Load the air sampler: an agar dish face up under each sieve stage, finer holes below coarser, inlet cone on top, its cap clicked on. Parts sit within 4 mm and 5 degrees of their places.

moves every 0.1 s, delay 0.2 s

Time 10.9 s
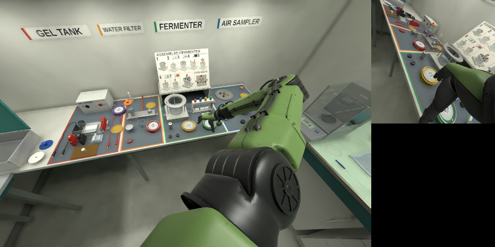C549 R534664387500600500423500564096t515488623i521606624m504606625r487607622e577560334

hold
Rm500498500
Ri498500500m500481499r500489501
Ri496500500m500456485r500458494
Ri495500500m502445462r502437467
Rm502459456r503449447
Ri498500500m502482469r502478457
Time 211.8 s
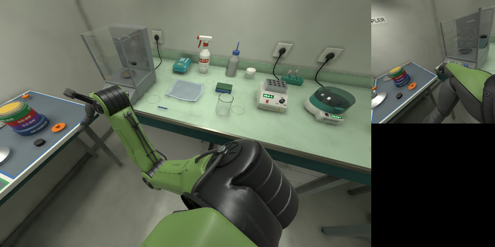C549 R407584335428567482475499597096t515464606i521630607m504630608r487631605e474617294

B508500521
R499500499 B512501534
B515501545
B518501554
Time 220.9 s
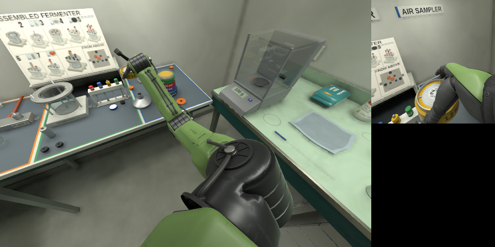C549 R429579415429563532529484594096t510485621i521616618m503605623r486602620e496598333

R547485521500512500500
R547486519500511500500
R545489517500511500500
R541492514500510500500
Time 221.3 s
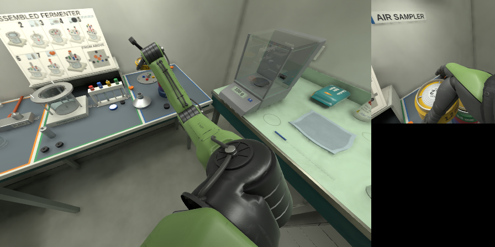C549 R448572425436563543545485588096t510485621i521616618m503605623r486602620e506594339

R533496510500508500500
R523500506501505500500
R512501503
R504500501500501499500
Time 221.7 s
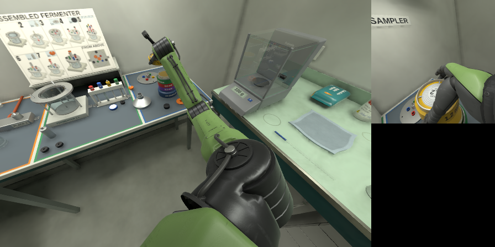C549 R464570431442563552556485582096t510485621i521616618m503605623r486602620e515591342

hold
hold
hold
hold
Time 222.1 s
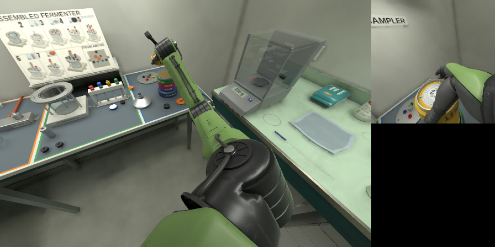C549 R466570432443563552557484581096t510485621i521616618m503605623r486602620e517591342

R500499499
R500499498
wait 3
R502512502
R505525504
R505532504501500500500
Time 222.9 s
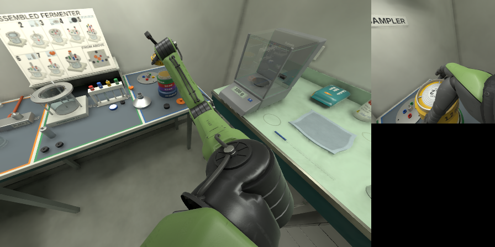C549 R466570432443563553557484581096t510485621i521616618m503605623r486602620e518591342

R504530502
R503526500500499499500
R501521500
R501516500500499500500
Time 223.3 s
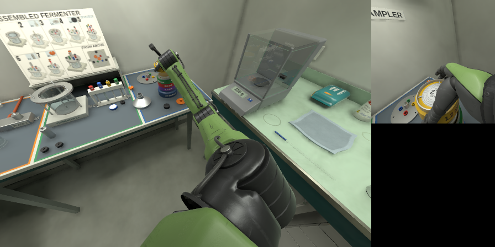C549 R468582433443563553557483581096t510485621i521616618m503605623r486602620e523596340

R500512500
R500509499
R500507499
R500506499
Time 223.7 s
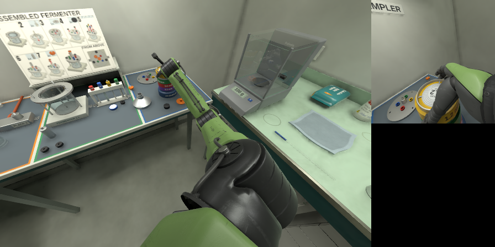C549 R468589434443563553556483581096t510485621i521616618m503605623r486602620e525599338

R500504500500499500500
hold
R499500499
hold
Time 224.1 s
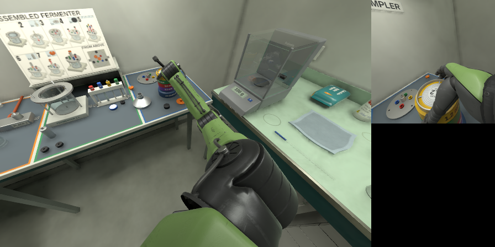C549 R468592434442563552555483582096t510485621i521616618m503605623r486602620e526600337

hold
R501500500
R502500501500500500500
hold
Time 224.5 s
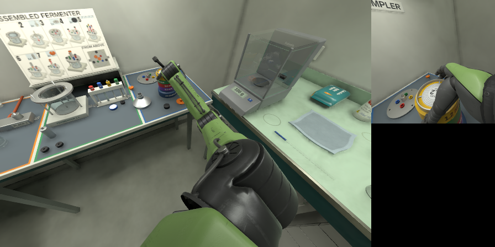C549 R468592433442563552555483582096t510485621i521616618m503605623r486602620e526600337

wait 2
Rt498504501m500496500r501494501
Rt499500500m500500501r500500501
Rt500498499i500502499m500501499r500501500
Rt500497498i500503497m500502498r500502500
Ri500505496m500503497r500503500
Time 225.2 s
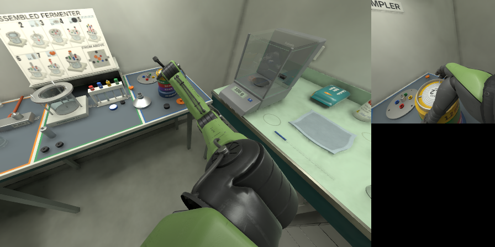C549 R468592434442563552555483582096t511484621i521616618m503607623r486604620e526600337

Rt500494497i500508494m500510495r500510498
Rt504486492i500509493m500517491r501524486
Rt503484489i500508493m501514492
Rt506488490m501509494r501513490
